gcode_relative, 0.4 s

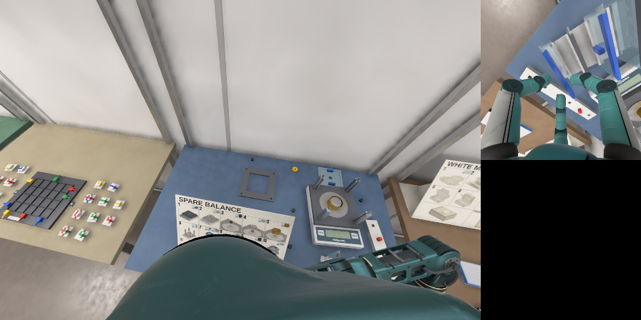R -33 -484 144, 0 0 -100, 98 -19 0, 36, tips 0 -27 152, 23 13 152, -23 13 152. Base. Camera 101 -22 875, 56 -18 -81, -30 -95 0

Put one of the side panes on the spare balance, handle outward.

G91 G1 X0.2 Y-0.3 Z-0.6 A0.0 B0.0 C0.0 S36.5
